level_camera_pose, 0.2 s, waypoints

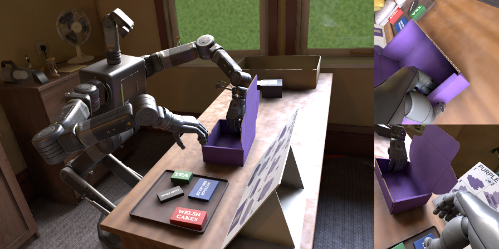R -44 496 893, 11 97 22, 95 -17 27, 47, tips 15 16 125, 21 77 126, 4 78 125, -12 78 122, -28 80 109. L 141 633 1222, 8 99 15, 46 -17 87, 4, tips 17 -36 124, 24 -56 126, 5 -54 125, -12 -52 120, -27 -51 109. Base. Camera 1446, -5 43 90, 99 12 0
R489624473511597522595483527047t500500500i500500500m500500500r500500500l500500500 L535658556508599515546483587004t500500500i500500500m500500500r500500500l500500500 B500500500

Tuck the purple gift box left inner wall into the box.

L533658557509599514551483585000t500468484i496517492m500505498r500503499l500499500
